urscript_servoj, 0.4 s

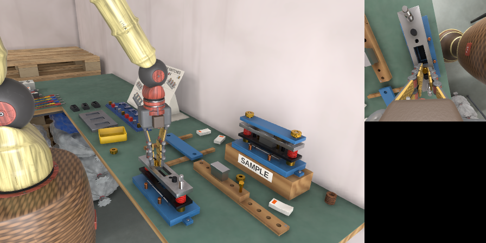R joints -9 -10 45 115 0 30 95, 401 62 119, 1 0 -100, -100 -8 -1, 14. Torso joints 301. Base. Camera 248 -696 570, 28 88 -38, 96 -29 2
servoj([-0.1651, -0.1703, 0.7770, 2.0020, -0.0064, 0.5199, 1.6633])
rq_move(229)
set_torso([0.301])
set_base([0.000, 0.000, 0.0000])

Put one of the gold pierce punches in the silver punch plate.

servoj([-0.1654, -0.1710, 0.7777, 2.0034, -0.0068, 0.5197, 1.6636])
rq_move(209)
set_base([0.000, 0.000, -0.0001])
